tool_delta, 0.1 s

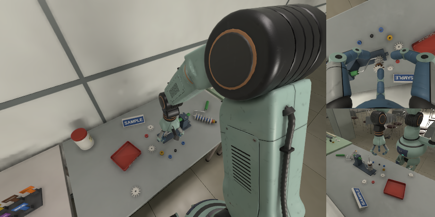R 29 594 371, 0 100 -1, -97 0 22, 50, tips 0 -33 134, 28 16 133, -28 17 134. Base. Camera 755, 0 73 69, 100 0 0

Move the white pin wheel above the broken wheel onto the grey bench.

R458521475500500497501t500499499i500500500m499500500 B500500500
